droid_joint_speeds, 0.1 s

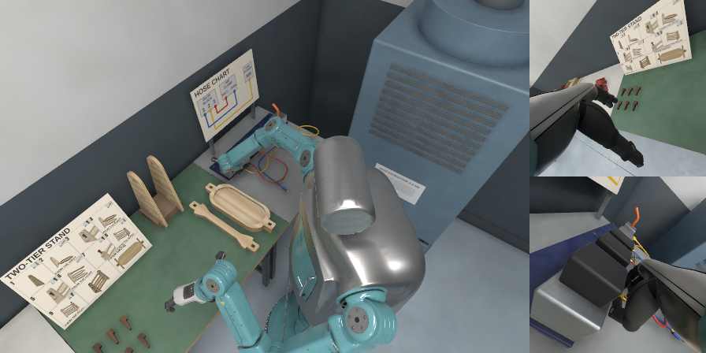R joints 31 67 -67 69 52 -84 152, 251 -636 28, -2 -11 -99, -74 -66 9, 0, tips 15 37 105, 18 58 107, 7 45 63. L joints 45 8 -41 113 11 -112 45, 467 63 286, 0 0 -100, -100 0 0, 96, tips 15 12 123, 21 -106 124, 4 -106 125. Torso joints 458. Base. Camera 294 417 1315, -9 -61 -79, -99 15 0

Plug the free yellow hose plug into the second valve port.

[0.01, -0.04, 0.00, -0.06, -0.01, 0.01, -0.03, 1.00, 0.000, 0.000, 0.000, 0.000, 0.000, 0.000, 0.000, 0.000, 0.000, 0.00, 0.01, 0.00, 0.01, 0.00, 0.00, 0.00, 0.00, 0.000, 0.000, 0.000, 0.000, 0.000, 0.000, 0.000, 0.000, 0.000, 0.000, 0.000, 0.000, 0.00]
